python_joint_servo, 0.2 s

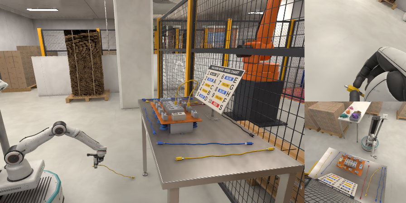R joints -6 58 79 -115 -72 88, 606 196 243, -21 1 -98, -3 100 1, 0, tips 25 53 154, 26 81 156, 9 62 95, -14 59 84, -30 58 76. Torso joints 26. Base. Camera 686 -1471 1368, 29 92 -28, 95 -31 -1
arm.servo_j([-0.099, 1.015, 1.384, -2.004, -1.253, 1.542])
arm.gripper.move(0.000)
arm.move_thumb(0.025, 0.053, 0.154)
arm.move_index(0.026, 0.081, 0.156)
arm.move_middle(0.009, 0.062, 0.095)
arm.move_ring(-0.014, 0.059, 0.084)
arm.move_little(-0.030, 0.058, 0.076)
torso.move(0.026)
base.move(0.000, 0.000, 0.000)

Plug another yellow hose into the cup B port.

arm.servo_j([-0.111, 0.918, 1.431, -1.991, -1.292, 1.569])
arm.move_thumb(0.027, 0.067, 0.147)
arm.move_index(0.029, 0.067, 0.148)
arm.move_middle(0.009, 0.063, 0.094)
arm.move_ring(-0.014, 0.059, 0.083)
